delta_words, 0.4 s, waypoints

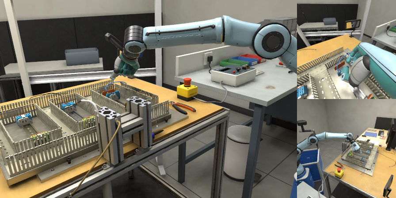R -157 295 1022, -53 84 13, 23 -1 97, 7, tips 21 38 128, 21 74 129, 8 52 88, -12 47 79, -26 46 71. Camera 436, -1 36 93, 100 3 0

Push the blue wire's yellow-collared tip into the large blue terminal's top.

R right 32 up 48 near 6 tipnear 2 ccw 7 tipright 7 close 1t500500500i500500500m499500500r500500500l500500500
